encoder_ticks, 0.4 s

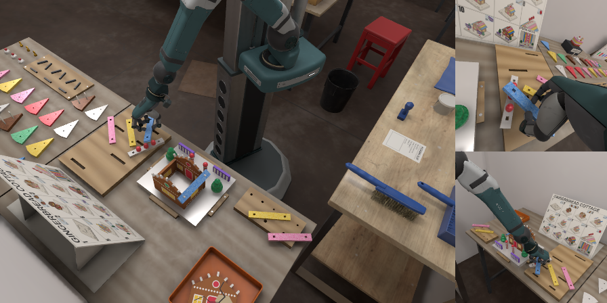R joints 96 37 114 1 21, 28 -523 68, 23 10 -97, -39 -90 -18, 9, tips 17 30 106, 18 63 107, 7 45 63. Torso joints 632. Base. Camera 788 -723 941, -49 36 -79, 52 85 7
3144,2474,3347,2055,2284,9,17,30,106,18,63,107,7,45,63,632,0,0,2048

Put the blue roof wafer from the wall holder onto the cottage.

3077,2476,3259,2247,2511,0,17,34,104,19,57,105,7,45,63,632,0,0,2048
